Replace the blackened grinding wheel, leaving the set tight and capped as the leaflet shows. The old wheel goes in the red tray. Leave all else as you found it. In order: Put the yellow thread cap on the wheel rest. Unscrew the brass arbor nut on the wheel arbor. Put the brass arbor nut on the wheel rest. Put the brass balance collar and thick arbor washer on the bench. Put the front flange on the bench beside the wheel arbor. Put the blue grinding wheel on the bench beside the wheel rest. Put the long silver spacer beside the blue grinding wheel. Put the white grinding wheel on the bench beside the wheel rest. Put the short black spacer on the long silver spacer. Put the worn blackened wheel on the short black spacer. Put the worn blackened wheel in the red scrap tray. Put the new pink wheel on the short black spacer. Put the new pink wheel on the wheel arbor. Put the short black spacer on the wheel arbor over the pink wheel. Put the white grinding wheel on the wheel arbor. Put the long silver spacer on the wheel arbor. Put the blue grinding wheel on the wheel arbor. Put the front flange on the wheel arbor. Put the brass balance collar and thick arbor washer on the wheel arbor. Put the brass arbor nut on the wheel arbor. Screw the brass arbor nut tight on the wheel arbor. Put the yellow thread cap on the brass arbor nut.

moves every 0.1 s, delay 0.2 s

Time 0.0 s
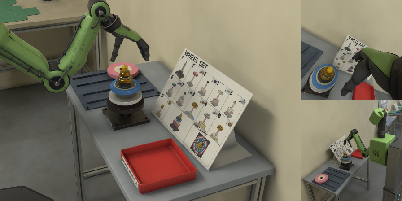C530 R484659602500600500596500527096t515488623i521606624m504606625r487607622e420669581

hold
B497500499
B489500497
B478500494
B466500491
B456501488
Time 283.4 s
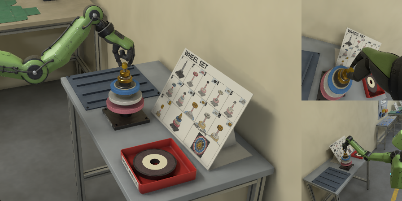C530 R478673617501600501600499491007t515532625i515565626m507544566r490542558e400667590

hold
Rt500507498i501492498m500500501r500500501
Rt501512496i502487496
Rt501516495i502483495m500501499r500500499
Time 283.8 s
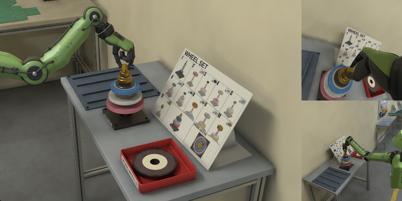C530 R478674617501600501600499490007t515532625i515565626m507544566r490542558e400668590

Rt501516495m500501498r500501498
R499503500i502483495
R500507500500501500500m500500498r500501498
R500510500
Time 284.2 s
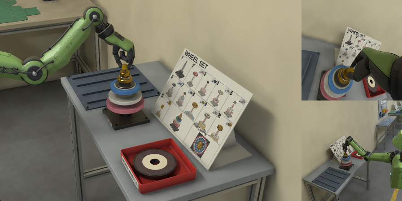C530 R478674617501600501600499490006t515533624i515564626m507545565r490542558e400668590

R500509500500501500500
Rt502519493i504481493
Rt502522492i504477491
R500504500t502525490i504473489
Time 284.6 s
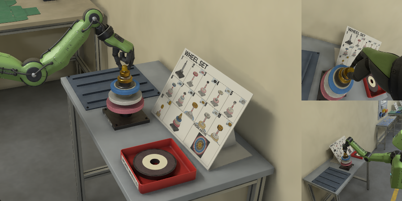C530 R478675617502600502599498489006t515533624i515564626m507545563r490543556e400670590

R500500500t503528488i505471487
R500497500500499501500t503531486i503468484
R501495499t505532485i499470484
R500494496t508532485
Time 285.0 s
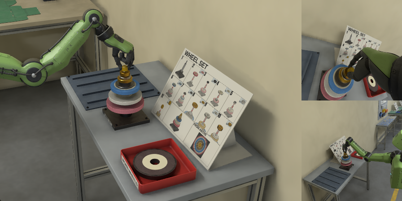C530 R478676617502600502599498489002t515535624i523560625m507545563r490543556e400670590

Ri504472485
hold
R499495495
Rt506525489i503478490
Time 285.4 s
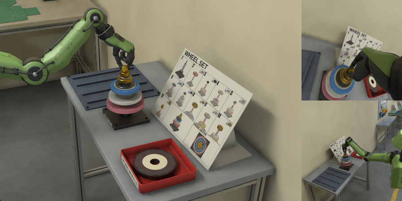C530 R478676618501600501600499490002t513535624i517559625m507545563r490543556e400669591

R499495495t501509497i500492497
R499495495t499499500i501500500
Rt499498500i501501500
Rt499497500i501502500
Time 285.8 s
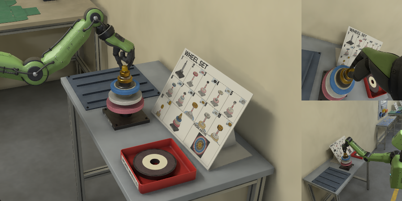C530 R479676619501600501600499491003t514535624i516561625m507545563r490543556e400669591

Rt499497500i500502500
Rt500486500i500512500m500499505r500498504
Rt501477499i499523499m500500506r500499505
R500500501t501474500i498529499m500500506r500499505
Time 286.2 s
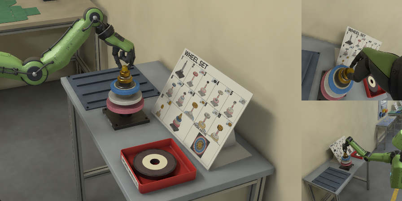C530 R478674617501600502599499490009t514531624i517565625m507545563r490543556e400669590

Rt501483500i499516500m500500506r500499505
Ri499505500m499499505r500499505
Ri500498500r500499504
R499498500
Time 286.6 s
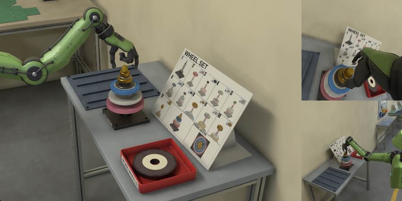C530 R478674617501600502599499490048t515505624i515593625m507544570r490541562e400668590

R499491499i500499500
R499481498501501500500
R498470495505505499500
R497462492508509499500
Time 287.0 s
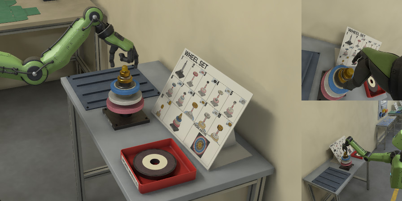C530 R478673617501600502600499490049t515503624i515591625m506543574r490540566e400668590

R496457491510511499500
R495458491510511499500
R496467492508509499500
R497477494506506499500
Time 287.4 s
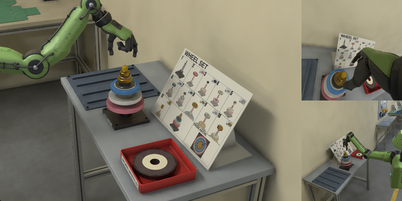C530 R477659615503599511598499480049t515503624i515590625m506543574r490540566e402660590

R498489497503503499500
R499496499
hold
hold
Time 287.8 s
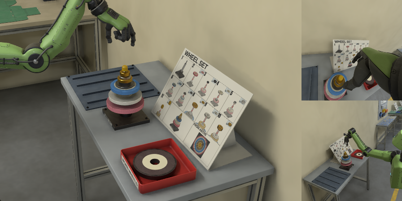C530 R476648613506598520595500470049t515503624i515590625m506543574r490540566e404655590

hold
hold
hold
hold
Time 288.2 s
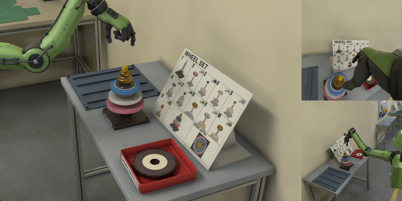C530 R476648613507598520595500470049t515503624i515590625m506543574r490540566e404655589

hold
hold
hold
